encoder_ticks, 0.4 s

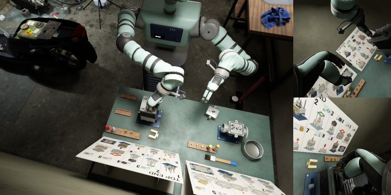R joints 118 15 -80 56 119 -131 154, 596 38 207, -1 0 -100, 70 -72 0, 5, tips 12 29 104, 20 47 105, 6 47 104. L joints 39 64 6 132 84 -92 60, 507 260 242, 41 -13 -90, -86 26 -43, 37, tips 12 -14 105, 17 -64 105, 4 -64 106. Torso joints 186. Base. Camera 933 93 969, -45 -12 -89, -24 97 -1
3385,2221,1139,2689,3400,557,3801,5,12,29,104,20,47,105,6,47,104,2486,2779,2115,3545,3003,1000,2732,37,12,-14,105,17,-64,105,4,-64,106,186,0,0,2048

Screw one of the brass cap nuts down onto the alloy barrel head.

3356,2294,1167,2819,3286,679,3619,11,13,26,104,21,50,106,6,50,105,2486,2776,2112,3545,3000,1000,2732,37,12,-14,105,17,-64,105,4,-64,105,187,0,0,2048
